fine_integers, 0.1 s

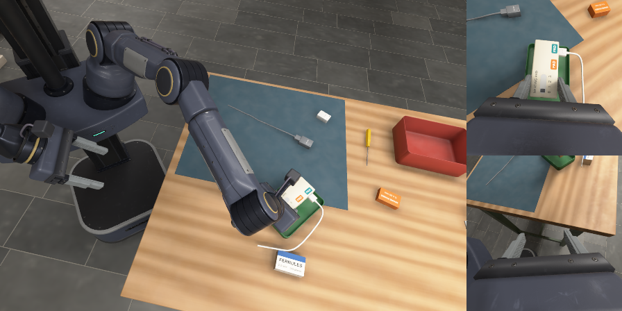R 405 54 150, 24 64 -73, 93 -37 -2, 80. L 659 427 60, -12 61 -78, 98 19 0, 52. Camera 800 150 708, -43 30 -85, 48 87 6
40479,5425,14955,-21426,-14446,-8230,7962,65917,42658,5952,-16376,-19786,-5679,5155

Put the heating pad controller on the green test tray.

40445,5405,14961,-21417,-14431,-8256,7962,65847,42721,5977,-16311,-19840,-5646,4173
